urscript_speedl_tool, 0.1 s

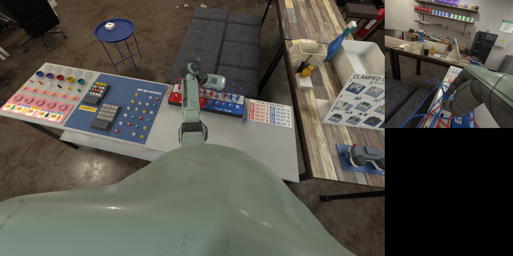R 167 722 666, 27 89 35, 95 -18 -27, 2, tips 21 40 149, 21 69 151, 8 54 75, -13 52 67. Base. Camera 847, 0 88 47, 100 0 0

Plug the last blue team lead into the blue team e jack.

speedl(in_tool([0.000, 0.000, 0.000, 0.00, 0.00, 0.00]), a=5)
rq_move(254)
set_thumb([-0.016, 0.000, -0.006])
set_index([0.000, 0.000, 0.000])
set_middle([0.000, 0.000, 0.000])
set_ring([0.000, 0.000, 0.011])
set_base([0.000, 0.000, 0.00])
